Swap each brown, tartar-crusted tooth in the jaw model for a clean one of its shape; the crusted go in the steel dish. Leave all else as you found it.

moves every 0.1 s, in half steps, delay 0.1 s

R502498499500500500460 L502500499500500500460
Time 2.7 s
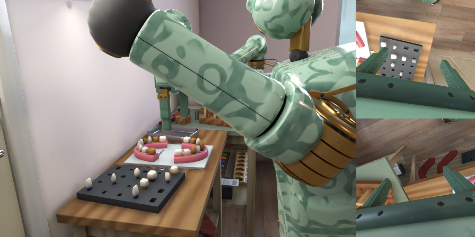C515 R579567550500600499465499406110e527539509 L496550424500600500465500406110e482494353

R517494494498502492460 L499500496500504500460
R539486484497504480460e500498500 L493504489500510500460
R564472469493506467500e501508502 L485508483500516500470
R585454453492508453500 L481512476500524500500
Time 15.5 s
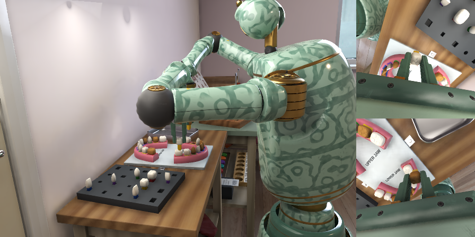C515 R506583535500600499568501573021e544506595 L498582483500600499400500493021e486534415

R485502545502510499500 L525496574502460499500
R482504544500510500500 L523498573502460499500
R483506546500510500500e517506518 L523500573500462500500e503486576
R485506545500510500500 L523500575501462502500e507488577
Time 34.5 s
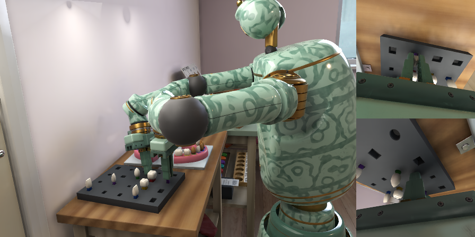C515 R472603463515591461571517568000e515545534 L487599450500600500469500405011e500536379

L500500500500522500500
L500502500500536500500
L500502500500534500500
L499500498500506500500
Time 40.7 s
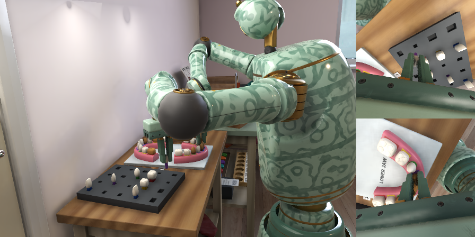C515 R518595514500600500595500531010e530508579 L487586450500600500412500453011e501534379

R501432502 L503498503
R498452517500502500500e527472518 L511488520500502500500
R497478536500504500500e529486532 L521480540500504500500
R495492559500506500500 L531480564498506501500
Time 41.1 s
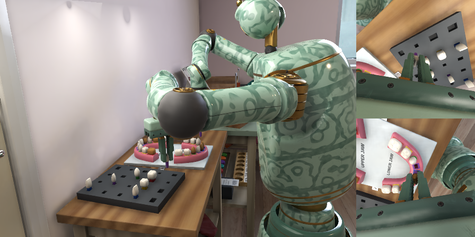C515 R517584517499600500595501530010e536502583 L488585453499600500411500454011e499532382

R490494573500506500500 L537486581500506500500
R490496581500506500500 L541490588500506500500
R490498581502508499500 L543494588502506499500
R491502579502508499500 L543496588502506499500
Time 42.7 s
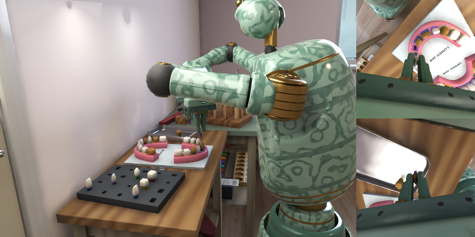C515 R509589573500600500599500514010e566518615 L517586515500600500405500469011e489527449

hold
hold
hold
R501496498
L500498500
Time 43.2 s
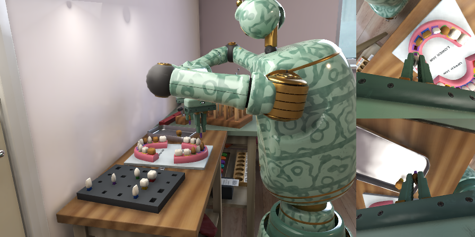C515 R509589573500600500599500514010e566518615 L517586515500600500405500469011e489527449

hold
hold
hold
R502514499 L501520498499496502500
R501530498 L503538497499492504500
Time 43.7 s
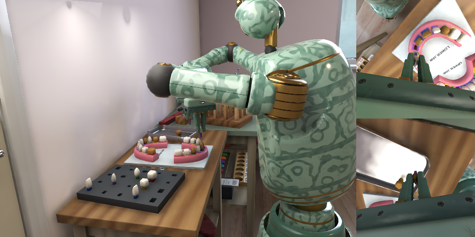C515 R509589572500600500599500514010e566518615 L517586515499600500405499469011e489527449

R499536498 L501540498
R500534500 L502532499
R502530499 L502528499
R502526499 L502526499
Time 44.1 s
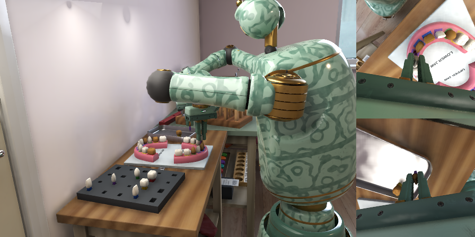C515 R509597572500600500599500514010e565521615 L517595515498600499406498466011e489531450

R500520500 L500524500
R500516500 L500526500
R500512500 L500524500
R502508499 L502518499
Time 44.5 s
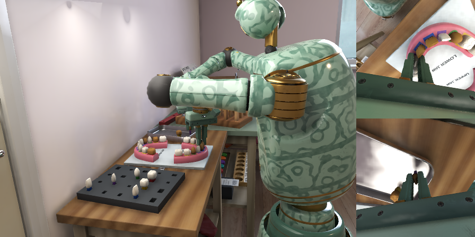C515 R509602572500600500599500514010e563524615 L517600515498600499406498466011e488535450

L502512499
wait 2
L502508499
R500500500500500500511 L502502499500500500512
hold
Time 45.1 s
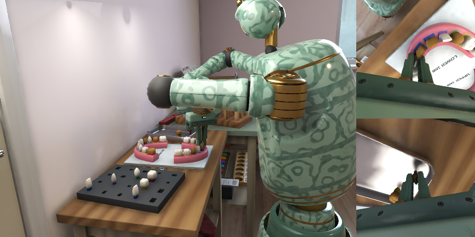C515 R509602572500600500599500514015e563524615 L517600515497600499406497466011e488535450

hold
hold
hold
hold
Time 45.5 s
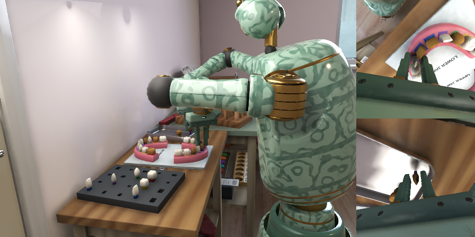C515 R509602572500600500599500514021e563524615 L518600515497600499406497466023e489535450

R500496500 L500496500
R500484500e501484498 L500484500
R500468500 L499472498
R502454499 L499462498e501480498
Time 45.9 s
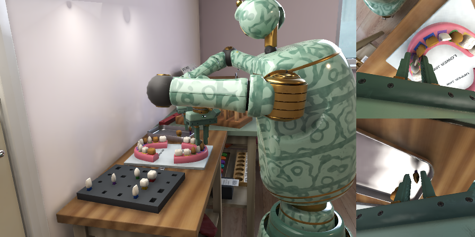C515 R509599572500600500599500514021e564522615 L517597515497600499406497466023e489533450

R501450498500500500504 L497460497500502500508
R503460487500502500500 L481466484500504500500
R506474474 L460476467498510501500
R505482457500504500500 L440484451499514502500
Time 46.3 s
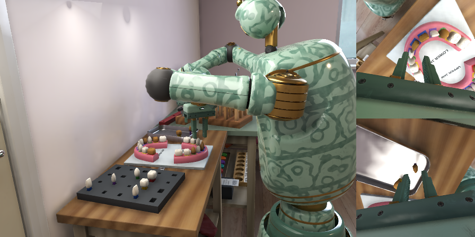C515 R510591570500600500599500513025e565518614 L513590511497600499405497469031e488529445

R508488444500504500500 L426488438501518502500
R509490440500506500500 L419492434501518502500
R509492438 L419496434499518502500e493524417
R509494440500504500500 L419498434499518502500
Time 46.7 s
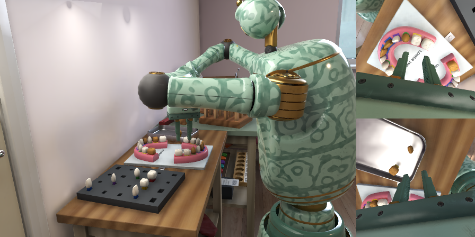C515 R511588557500600500600500509025e558513609 L496588498496600500402496482031e485532426

R509496440500506500500 L419500434499520502500
R509498440498506499500 L419500434499520502500
R509498440498504499500 L419500434499518502500
R509498440500504500500 L419500436499518502500
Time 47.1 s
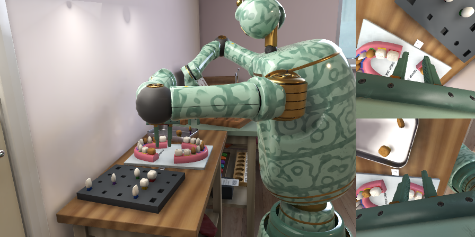C515 R513588544500600500600500505025e550509602 L478588483495600500400495497031e486537411

R511498439500506500500 L419502434499518504500
R511500439500506500500 L417502435501518504500
R509502440500504500500e463480452 L417502435501518502500
R509502440498504501500 L419504434499518502500
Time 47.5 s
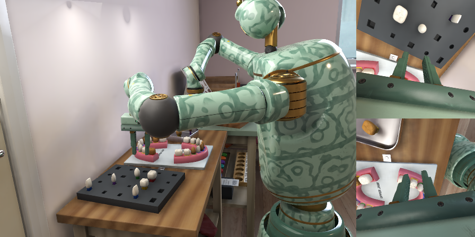C515 R515588531500600500600500502025e541505592 L460589469494600501401494511031e489541401

R509502440498506501500 L419506436499520504500
R509504440498506501500 L419504436499520504500
R509506440500504500500 L419506436499518502500
R508506444500504500500 L424508439499518502500
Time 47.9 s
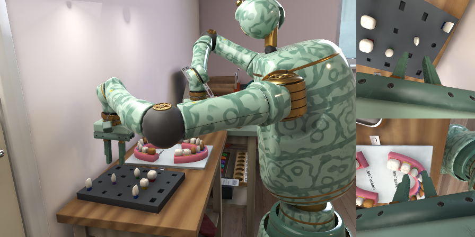C515 R517589518500600500600500498025e534502581 L443590454493600502403493525031e491545397

R508508450498504501500 L430510446501516504500
R506510461498504501500 L446512458501512504500
R506512474 L462512473499510502500
L481508489
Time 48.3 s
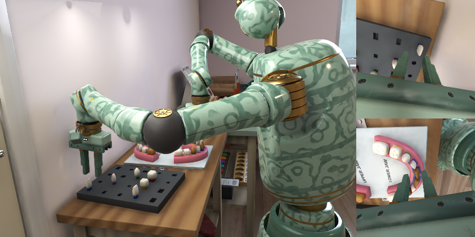C515 R519592509500600500600500495025e529503572 L431593444492600503406492534031e491548398

R501502498
hold
L502498501501500502500
hold
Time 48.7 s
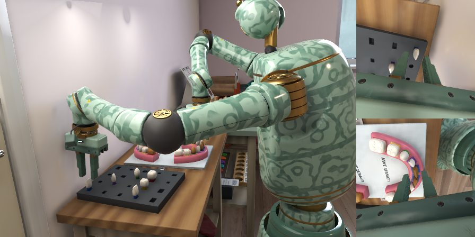C515 R519592509500600499600500495025e529503572 L430593444492600503407491535031e491548398

hold
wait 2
L502496499
hold
hold
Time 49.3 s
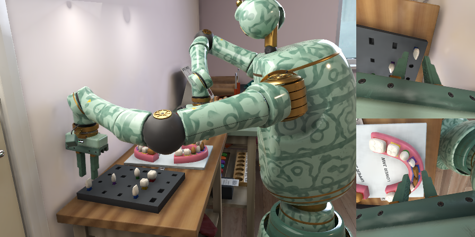C515 R519592509500600499600500495025e529503572 L430593444491600503407491535031e491548398

hold
R502516499 L500516500500502500500
R502532499 L498532501500504500500
R500536500 L498536501
R500530500 L499528502
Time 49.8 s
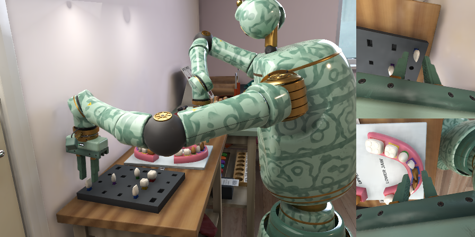C515 R519595509500600499600500495025e528505572 L430596444491600503407491536031e491550398

R502516499 L501514502
R502504499
hold
R502498499500500500474 L502498499500502500470
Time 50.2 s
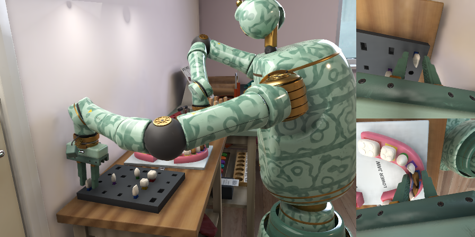C515 R519600509500600499600500495025e526508571 L429600445491600503407491537031e491552398

hold
hold
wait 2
R500488500 L502488499500498500500
R502476499 L502476499
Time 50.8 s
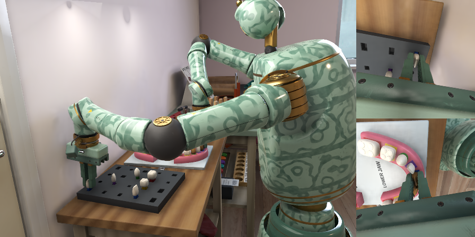C515 R519600508500600499600500495011e526508571 L430600444492600503408491537011e491551398

R502462499 L502464499500498500500
R502452499 L502456499
R500436500 L502450499
R501434502 L505448503
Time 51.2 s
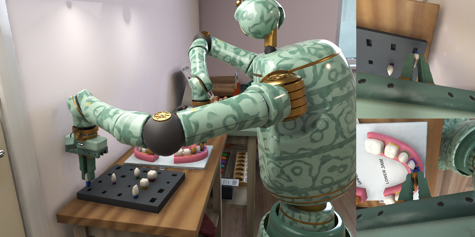C515 R519592508500600499600500495011e530502573 L430592444492600503407491536011e490547398

R495460512500502500500 L522458515500498500500
R488482524 L540470529499496498500
R479490538500504500500 L561482544499494498500
R474492550500506500500 L577486557499492498500
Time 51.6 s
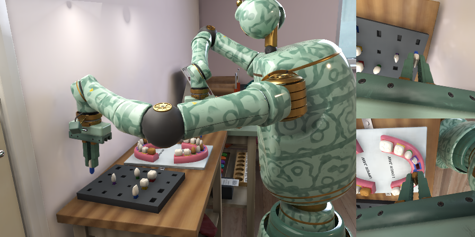C515 R517584512500600499600500494011e534499578 L435584449492600502406491534011e491543397

R473494555502506499500 L586490560501490496500
R473498555502506499500 L586492560501492496500
R471498555500506500500 L586494560501492496500
R471500555500506500500 L586494562501492496500
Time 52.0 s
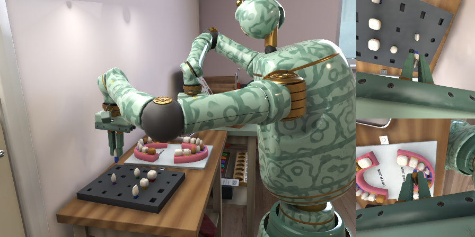C515 R511583522500600499600500490011e537501585 L451583460493600502405492529011e490540397

R471500555e520508530 L586496562499492496500
R470500553502504501500 L586498562499490496500
R470502553502506501500 L584498563501490496500
R470504553501506502500 L584498563501492496500
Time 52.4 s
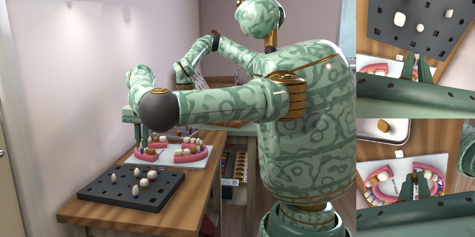C515 R503583536500600500599500486011e542505593 L471582475495600501402495521011e488535405

R471504555500506500500 L586500560501492498500e489488552
R471504555500506500500 L586500560499492498500e490486556
R472504553500506500500 L584500561499492496500e492482564
R470506553501506502500 L584500561499492496500e494482572
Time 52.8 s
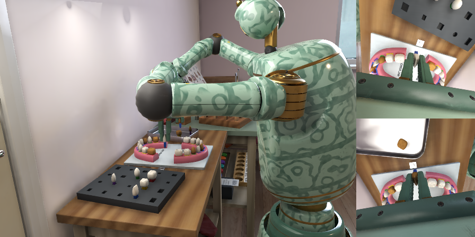C515 R497584547500600499598500481011e545509598 L489582488496600500401496515011e486531418

R470508553502504501500 L584502561501492498500
R472508553502504499500 L583504559501492498500
R474508550500506500500 L579506556501492498500
R477510545501506502500 L573508551501492498500
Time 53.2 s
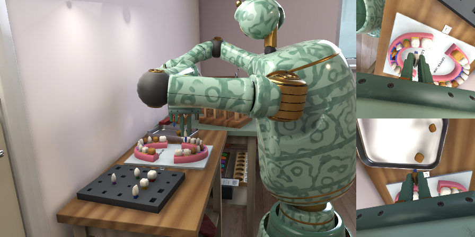C515 R491586558501600500598499478011e546512601 L505583500498600500401498510011e485528431

R482514534 L558510541501494498500
R487512522 L539510529499496498500
R494506510500502500500 L520506513
hold
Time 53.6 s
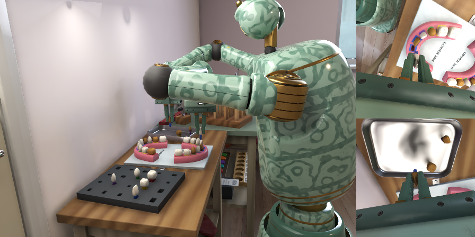C515 R487589566500600500597500476011e546515602 L518586510499600499400499505011e488527445

hold
hold
hold
hold
R501514498 L502520499502500499500
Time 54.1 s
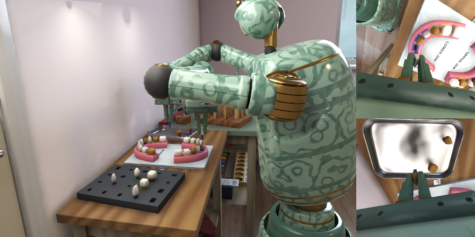C515 R487589566500600500597500475011e546515602 L518586510499600499400499505011e488527445

R501530498 L502538499e496540499
R500536500 L500540500
R500534500 L500532500
R502530499 L502528499
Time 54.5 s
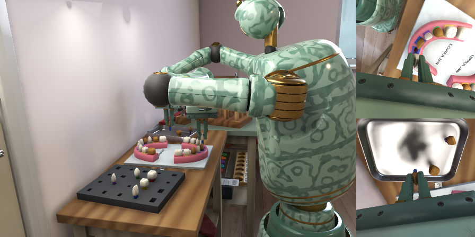C515 R486595566500600500597500475011e545519603 L518593510499600500400499505011e487534445

R502526499 L502526499
R502522499 L502524499
R502516499 L502526499
R500512500 L502524499
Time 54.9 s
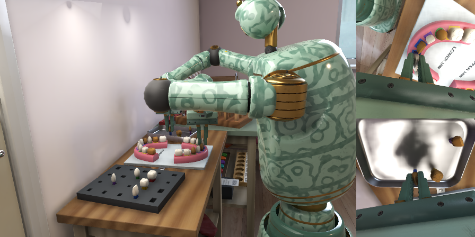C515 R487601566500600500597500475011e544522603 L518598510499600500400499505011e487538445

R500508500 L502518499
L502512499
L502512499499500498500
hold
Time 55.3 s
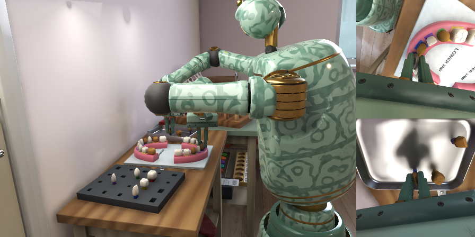C515 R487602566500600500597500475011e544522603 L518600510499600500400499505011e487538445

hold
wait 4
L502506499
R500500500500500500511 L502502499500500500511
L502500499
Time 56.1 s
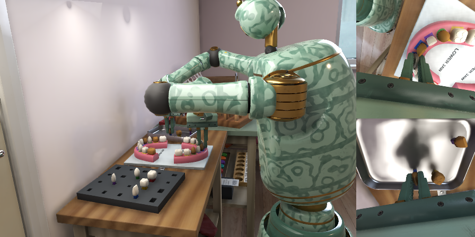C515 R487602566500600500597500475019e544522603 L518600510499600500400499505011e487538445

hold
hold
R502496499 L502496499
R502484499 L500486500
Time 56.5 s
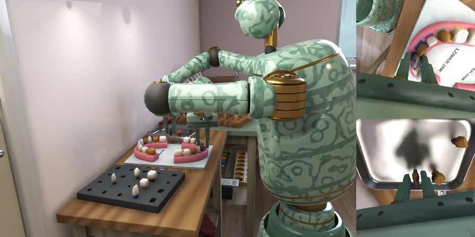C515 R487602566500600500597500475022e544522603 L518600510499600500400499505022e487538445

R502468499e506478498 L500472500
R502454499e505470495 L501462498
R501450498500500500504 L498458494500502500508
R508458483500502500500 L484466477
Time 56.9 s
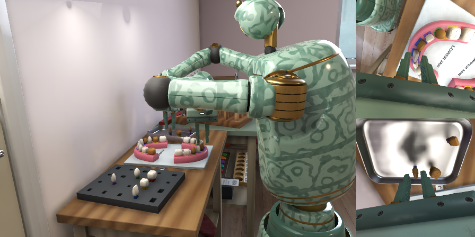C515 R487593566500600500597500475025e546517602 L518592509499600500400499505030e487533444

R518470464500504500500 L470476456500506500500
R525480444500504500500 L455482431500508500500e489504418
R534486431500506500500 L443488414500510500500
R537492426500508500500 L439494406498510501500
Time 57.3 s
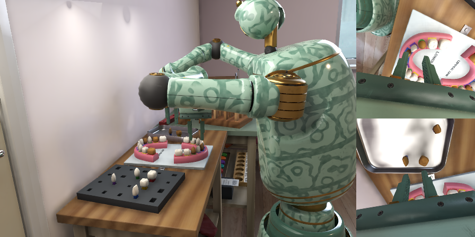C515 R492589555499600500596501472026e545511600 L509588496499600501401499511030e485532427

R536494425499508498500 L439498406498510501500
R536496425499506498500 L439500406498512499500
R536496425500506500500 L439500406498512501500
R538498424500506500500 L439500406498510501500e530522401
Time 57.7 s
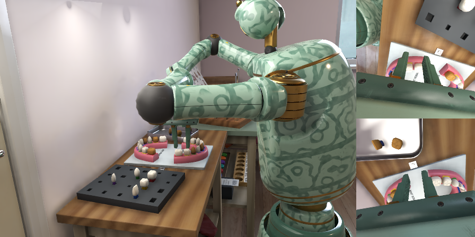C515 R500588539500600500594500466026e540507593 L495588476500600501402500519030e488535403

R537498426498506501500 L439502406498510501500
R537500426498508501500 L439504406498510501500
R537502426498508499500 L439506406498510501500
R536504425499506498500e474476439 L439506406498510501500
